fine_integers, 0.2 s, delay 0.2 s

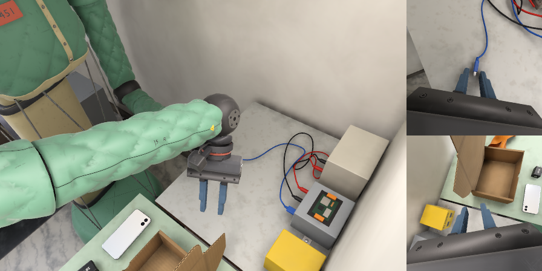R 768 -121 224, 18 -53 -83, -95 -32 0, 29. L 652 140 19, 41 41 -82, 71 -71 0, 24. Base. Camera 953 -365 810, -40 53 -75, 85 52 -9
76754,-12131,22423,22078,-15818,6715,2877,65171,13973,1872,-25800,-10732,-8161,2381,0,0,0

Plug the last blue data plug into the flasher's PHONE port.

76785,-12133,22400,22077,-15818,6711,2877,65211,14005,1938,-25795,-10722,-8151,0,-2,0,1
